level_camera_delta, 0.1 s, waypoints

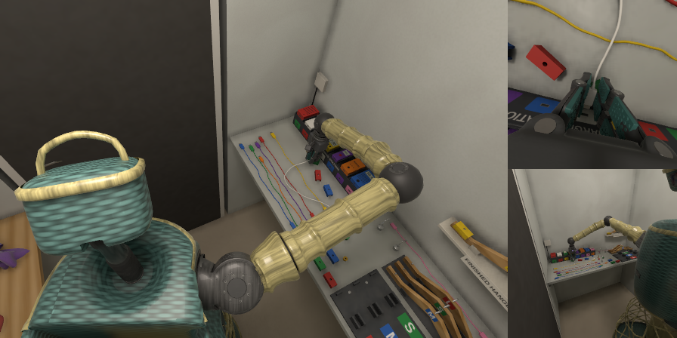R 352 1138 900, 0 100 0, -46 0 89, 16. Base. Camera 1180, 5 81 58, 100 -6 0

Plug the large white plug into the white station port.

R504501503500499500484 B500500500
